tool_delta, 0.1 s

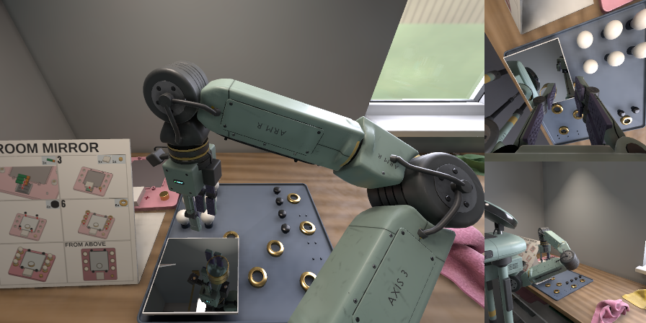R -85 315 269, 0 100 0, 30 0 95, 34. Base. Camera 444, 0 57 82, 100 0 0

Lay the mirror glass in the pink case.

R485485505500500542526 B500500500
